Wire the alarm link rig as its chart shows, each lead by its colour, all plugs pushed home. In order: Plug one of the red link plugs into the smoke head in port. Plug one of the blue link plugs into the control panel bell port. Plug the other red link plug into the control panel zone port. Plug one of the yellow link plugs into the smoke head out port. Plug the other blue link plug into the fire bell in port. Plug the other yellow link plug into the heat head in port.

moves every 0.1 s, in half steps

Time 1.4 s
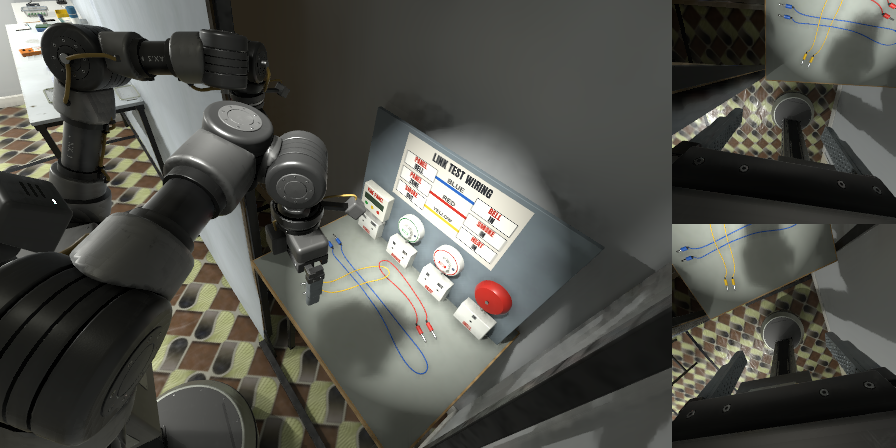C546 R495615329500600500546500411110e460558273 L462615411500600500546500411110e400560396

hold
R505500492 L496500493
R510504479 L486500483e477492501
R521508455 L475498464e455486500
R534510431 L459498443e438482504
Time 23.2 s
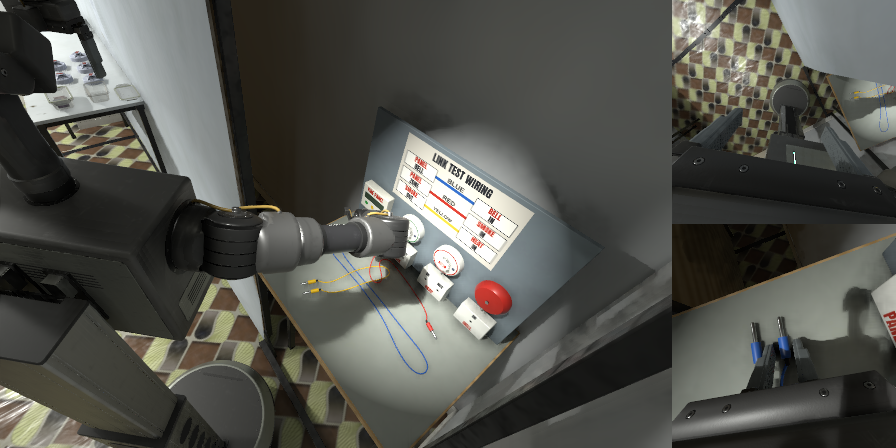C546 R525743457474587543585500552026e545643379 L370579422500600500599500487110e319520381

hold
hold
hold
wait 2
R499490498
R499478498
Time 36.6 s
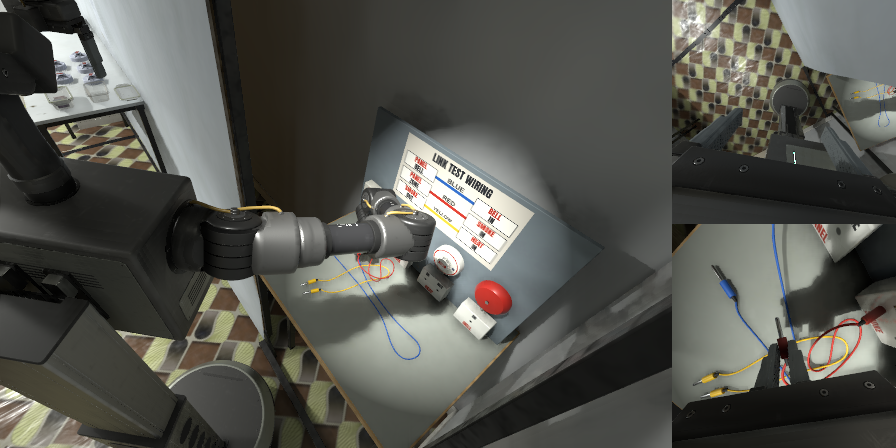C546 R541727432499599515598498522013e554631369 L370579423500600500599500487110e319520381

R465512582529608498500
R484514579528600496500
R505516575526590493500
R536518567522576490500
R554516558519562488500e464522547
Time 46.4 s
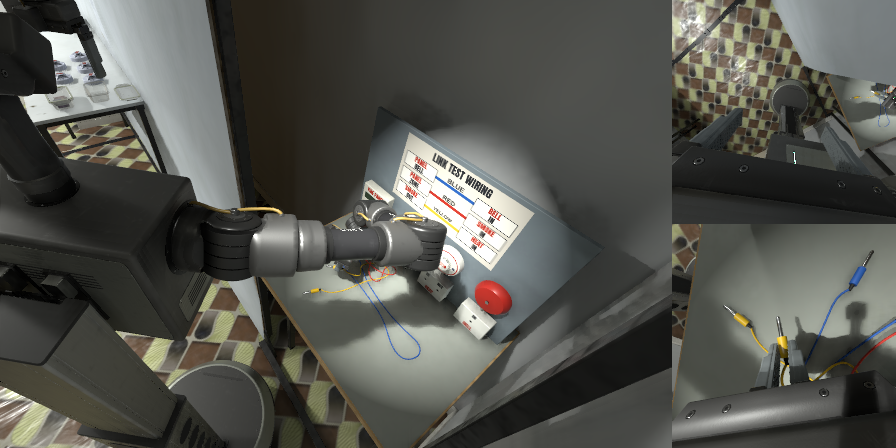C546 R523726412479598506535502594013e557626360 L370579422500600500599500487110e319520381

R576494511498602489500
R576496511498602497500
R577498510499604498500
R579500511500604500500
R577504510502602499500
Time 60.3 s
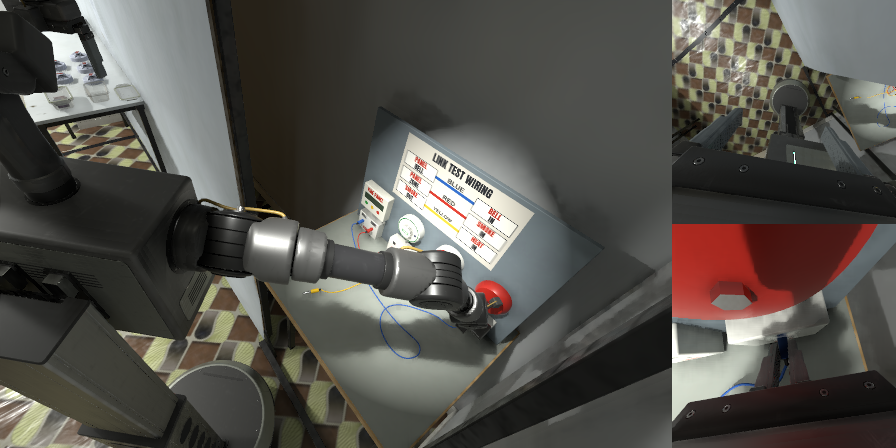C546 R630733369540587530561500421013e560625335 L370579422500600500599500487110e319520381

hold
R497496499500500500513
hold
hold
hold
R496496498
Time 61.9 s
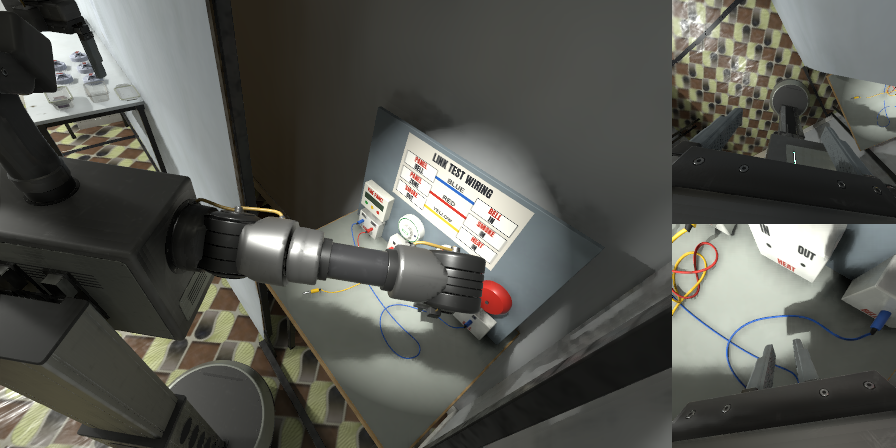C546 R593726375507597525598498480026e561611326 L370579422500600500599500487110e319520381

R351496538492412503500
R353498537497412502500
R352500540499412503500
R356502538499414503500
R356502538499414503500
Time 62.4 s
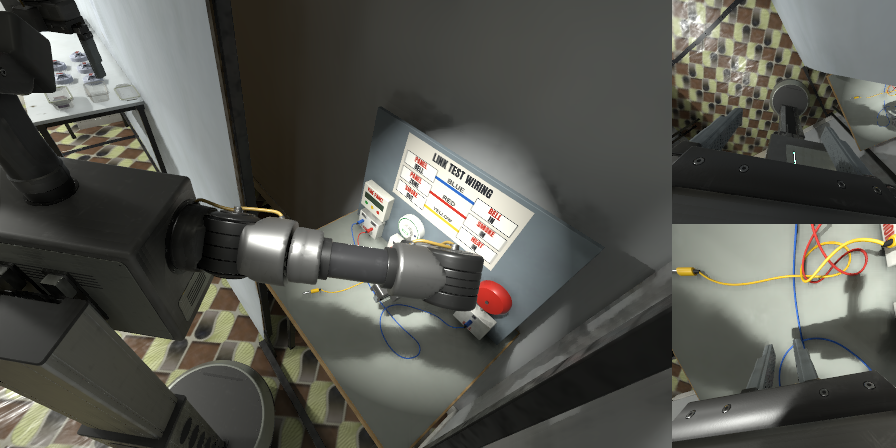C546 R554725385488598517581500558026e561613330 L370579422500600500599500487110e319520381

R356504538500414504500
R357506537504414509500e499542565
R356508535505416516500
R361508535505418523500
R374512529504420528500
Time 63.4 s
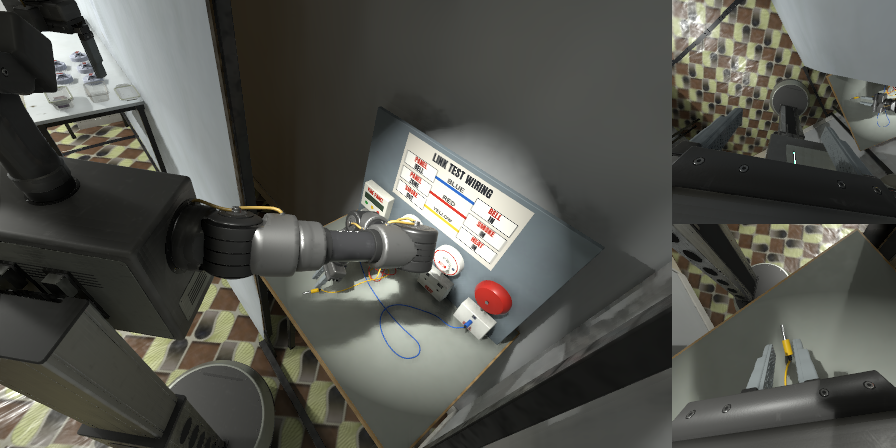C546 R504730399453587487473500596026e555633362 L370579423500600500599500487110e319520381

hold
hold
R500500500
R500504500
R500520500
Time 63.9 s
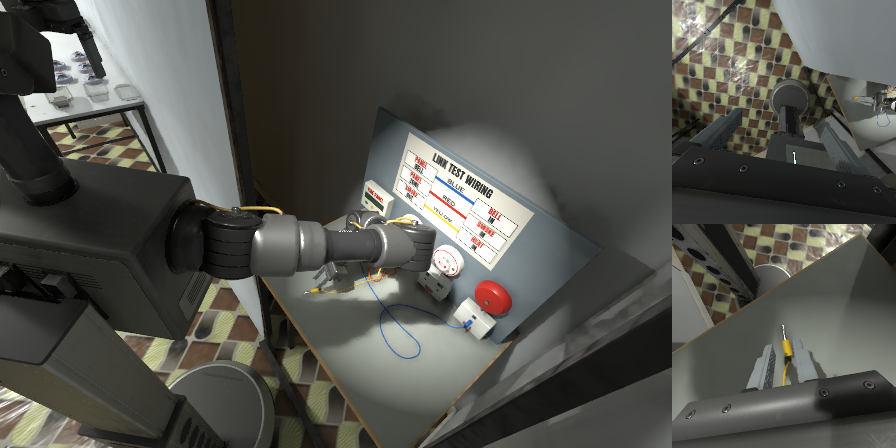C546 R504731399452586485470500595026e555633363 L370579422500600500599500487110e319520381

R502538499499498498500e491514515
R502550499e487522520
R500554500e485526521
R500546500
R500532500
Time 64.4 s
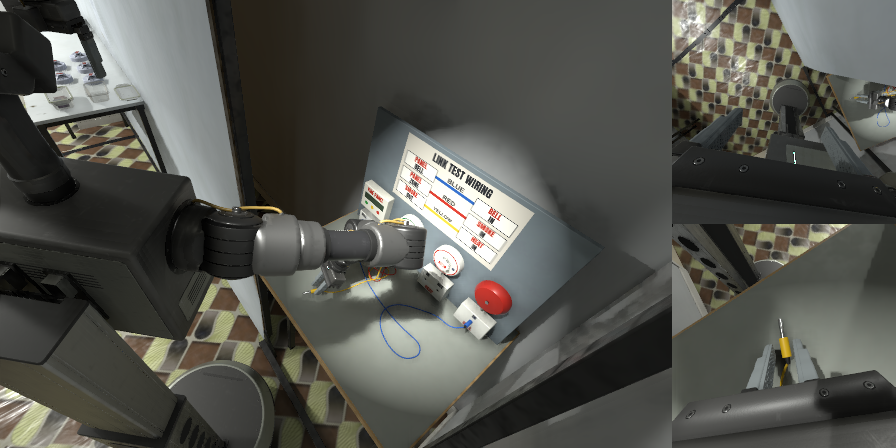C546 R504742399453587484469501595026e552638367 L370579422500600500599500487110e319520381

R500516500
hold
hold
R500498500500500500474
hold
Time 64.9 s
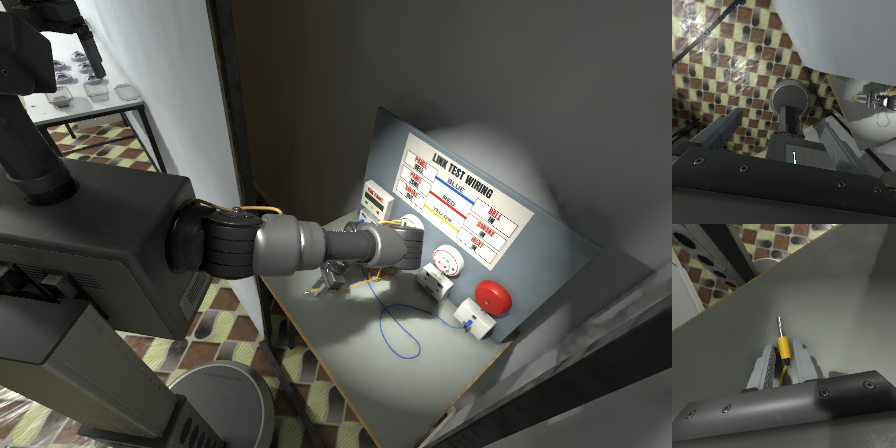C546 R504744399453587484469500595026e551640368 L370579422500600500599500487110e319520381

R500500500
hold
hold
hold
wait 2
R499490498
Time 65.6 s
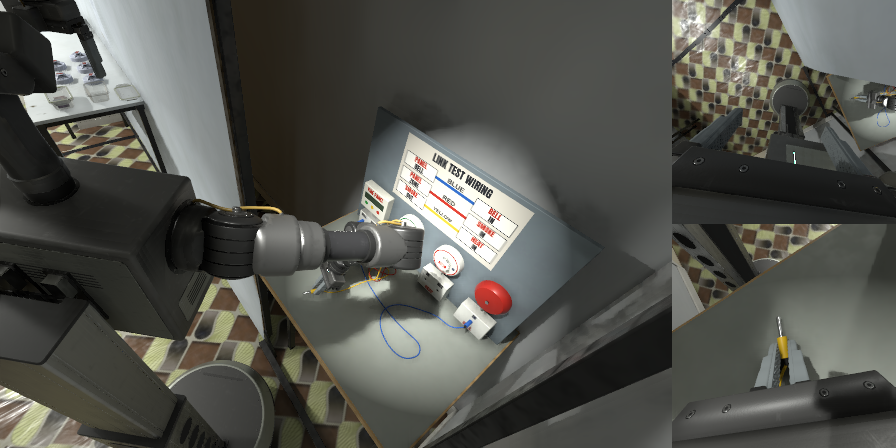C546 R504744399453587484469500595012e551640368 L370579422500600500599500487110e319520381

R501478497
R504456500502502499500
R513440501502508496500
R533434503502526489500
R558444501501546480500
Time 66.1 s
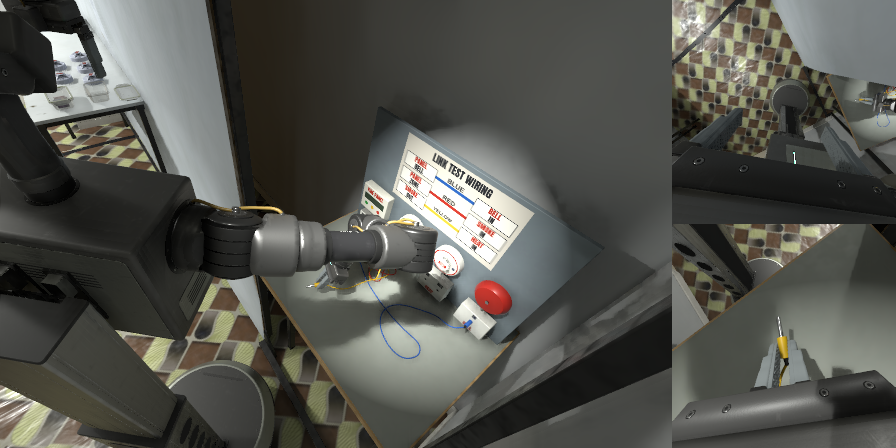C546 R509732399456589490480501598012e555633362 L370579423500600500599500487110e319520381

R579460501499568472500
R593474500497582469500
R600484500495590470500
R599488498494594473500
R596490498495596482500
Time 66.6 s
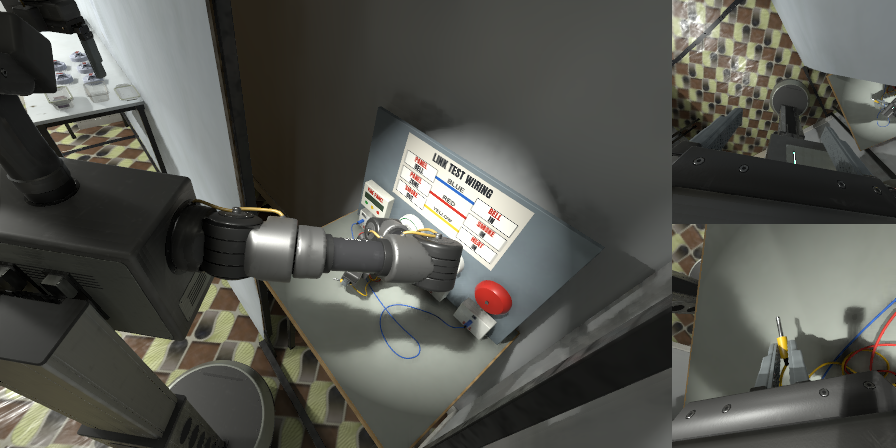C546 R529727399477597509542502591012e560623345 L370579422500600500599500487110e319520381

R598492497496598491500
R598496497498598497500
R598500494499598498500
R598502494502600499500
R598504494504600500500
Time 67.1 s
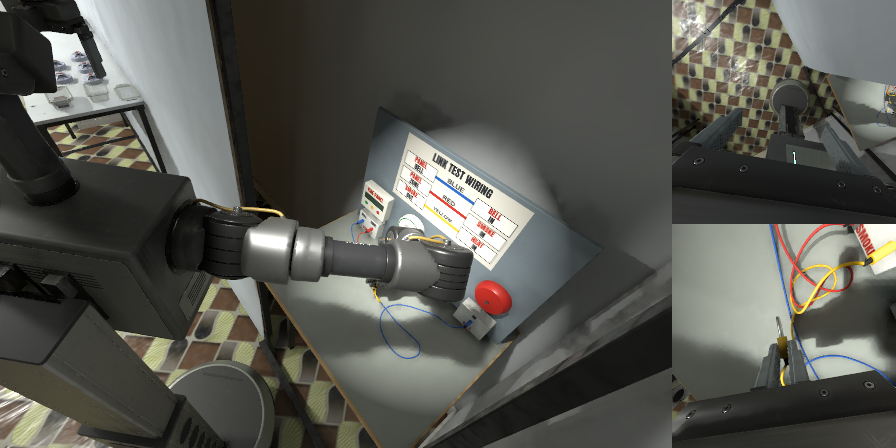C546 R553726398494598519596500529012e561618337 L370579422500600500599500487110e319520381

R598508497508598497500
R598510497516596495500
R598514497522594490500
R597518500527590487500
R592522510528582484500
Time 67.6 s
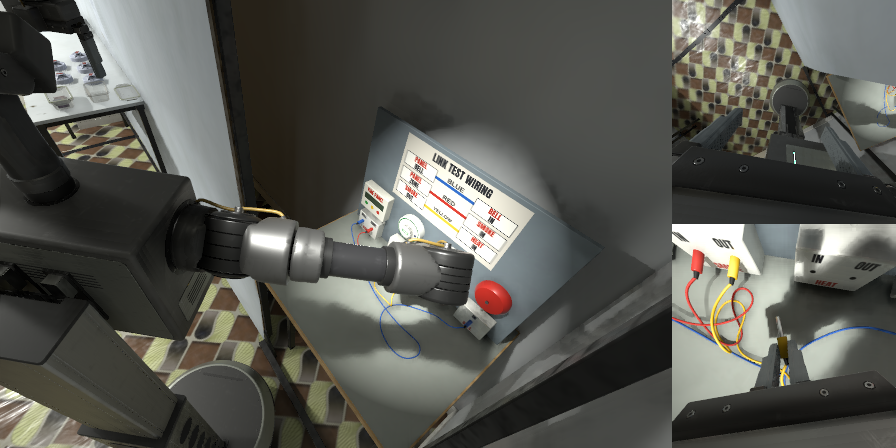C546 R579729397521593529583499445012e561618334 L370579422500600500599500487110e319520381

R582522521527572483500
R561520525519552485500e497528533
R538514523512532490500
R518506517506516494500
hold
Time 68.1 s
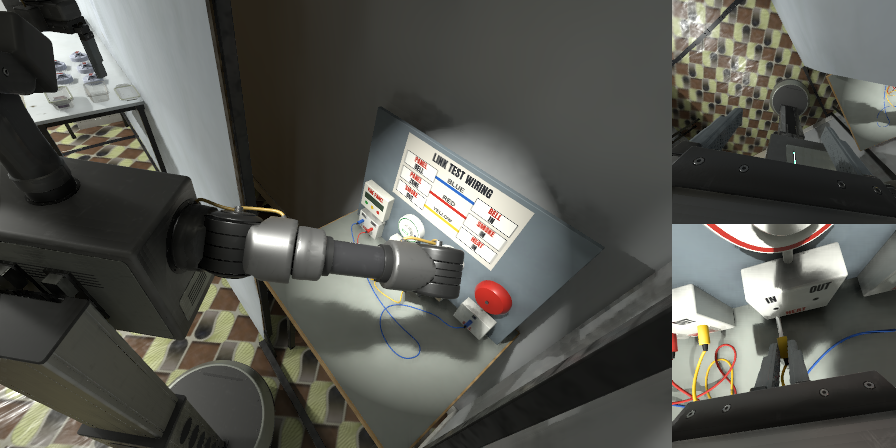C546 R591733402539587530560500420012e560623340 L370579423500600500599500487110e319520381

hold
hold
hold
R505500504
R509500506
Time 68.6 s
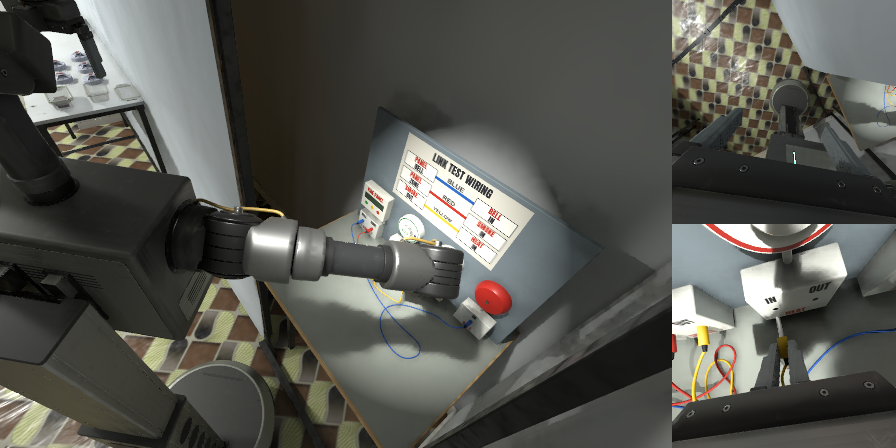C546 R592733402539587530560500420012e560624340 L370579422500600500599500487110e319520381

R515500512
R518500513
R522498516
R525498520
R534498528
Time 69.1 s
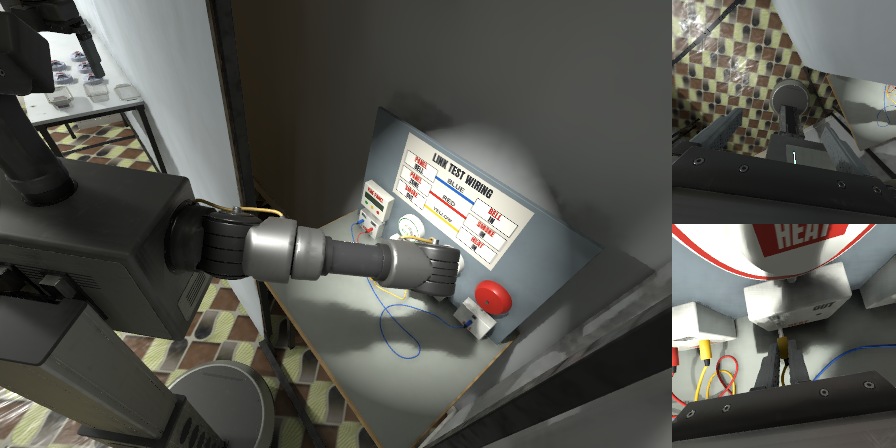C546 R596733405539587530560500420013e560625343 L369579422500600500599500487110e319520381

R533504526
R530502524
R528500522
R521500518
R514500510502500496500
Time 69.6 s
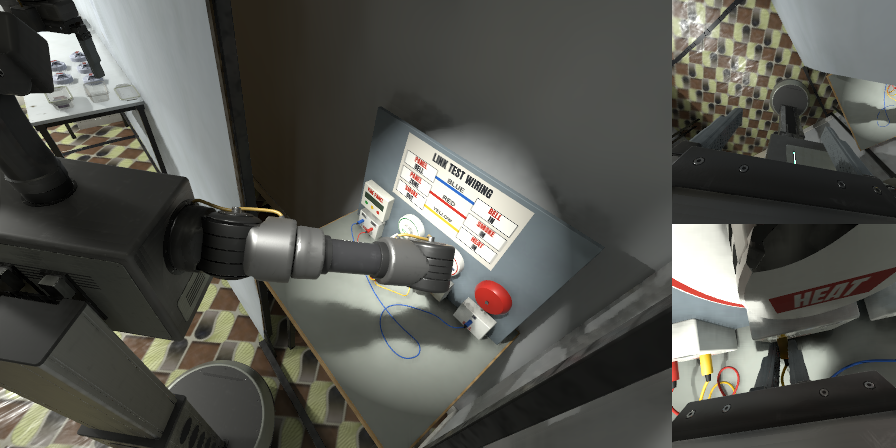C546 R600733408538588529561500420013e559627346 L369579422500600500599500487110e319520381

hold
hold
R507500503
R499500498
hold
R497500499
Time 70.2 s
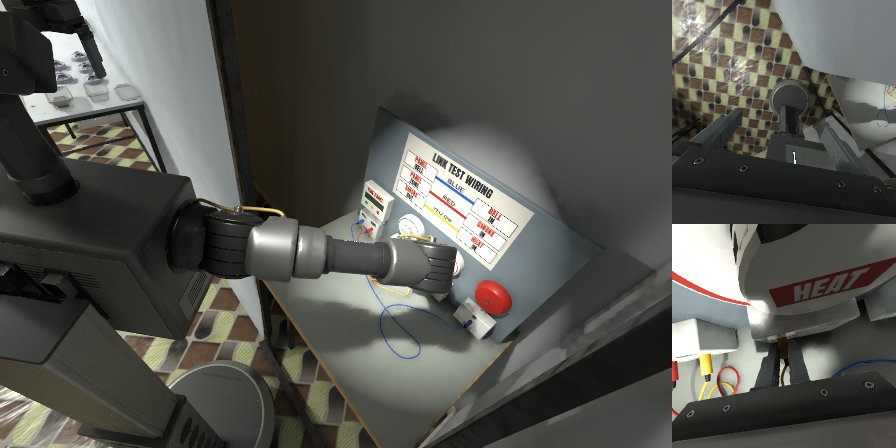C546 R600733408539587530560500420013e560627345 L370579423500600500599500487110e319520381

hold
hold
hold
R497500499500500500515
hold
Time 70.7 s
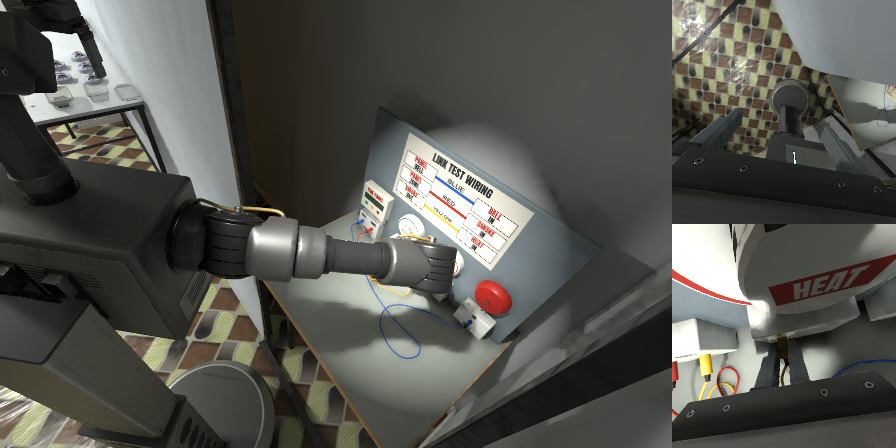C546 R600733408540587530560500420013e560627345 L370579422500600500599500487110e319520381

hold
hold
hold
hold
R499496498
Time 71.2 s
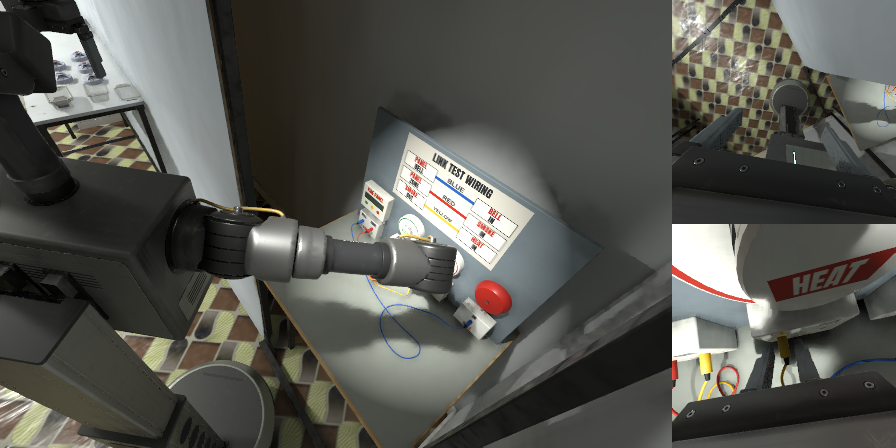C546 R599733408540587530560500420028e560627345 L370579422500600500599500487110e319520381

R496490498
R490476492
R481464486
R470452476
R457444466
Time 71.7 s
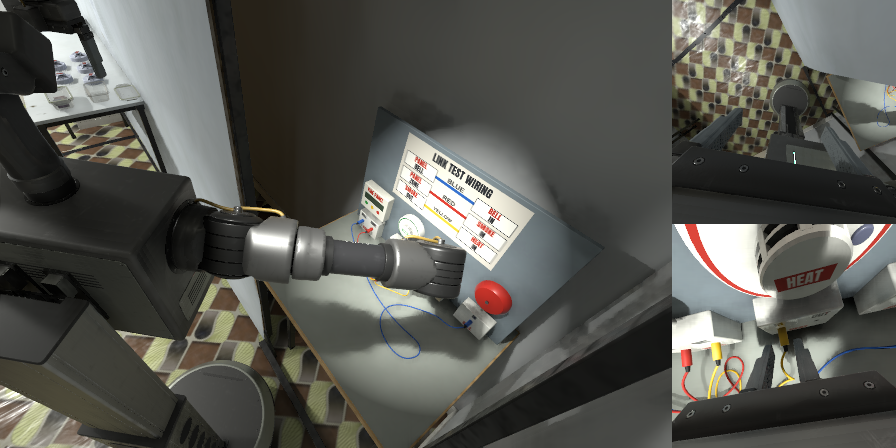C546 R595725405540587530560500420028e561622340 L370579422500600500599500487110e319520381

R444436457500500500517
R436434453
R434434449
R434436449
R444446457
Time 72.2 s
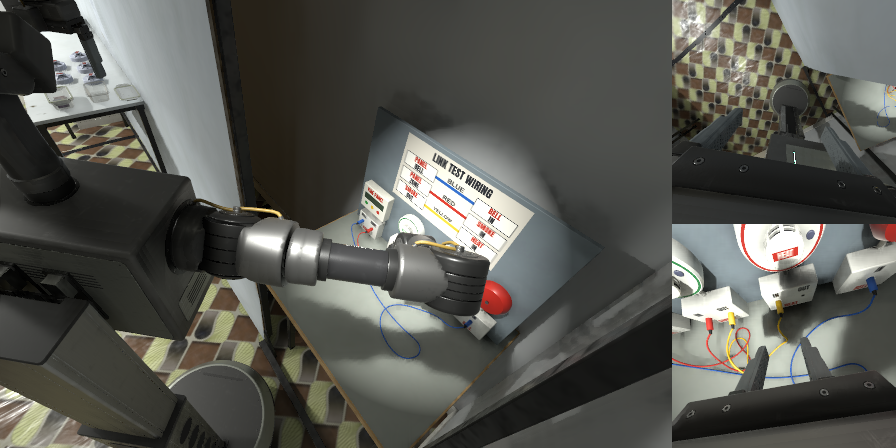C546 R581711394540587530560500420045e561609325 L370579422500600500599500487110e319520381

R459460469
R476478482
hold
hold
hold
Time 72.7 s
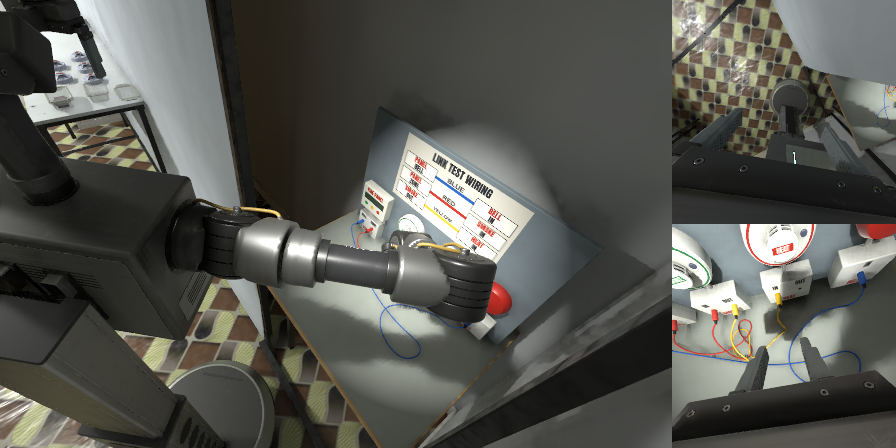C546 R576706390540587530560500420045e560605321 L370579422500600500599500487110e319520381

hold
hold
hold
hold
hold
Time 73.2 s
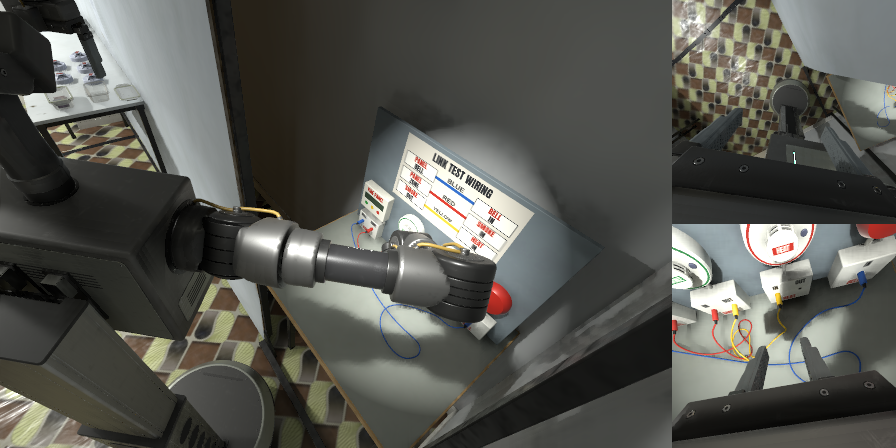C546 R576706390540587530560500420045e560605321 L370579422500600500599500487110e319520381

hold
hold
hold
hold
hold
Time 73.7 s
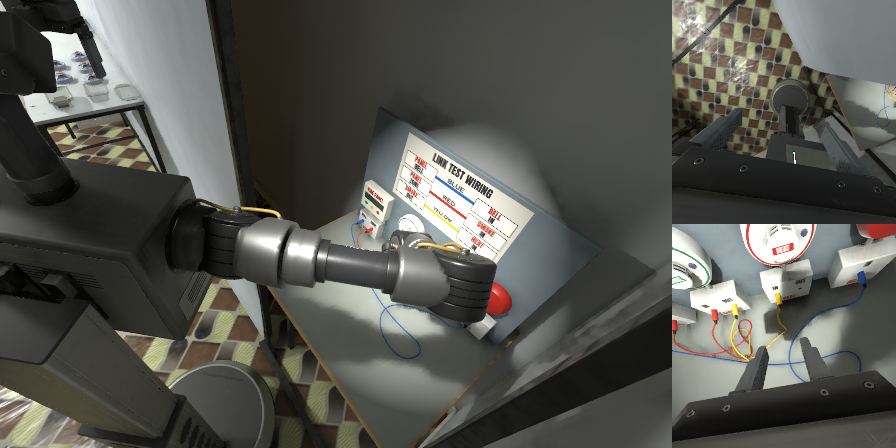C546 R576706390540587530560500420045e560605321 L370579422500600500599500487110e319520381

done
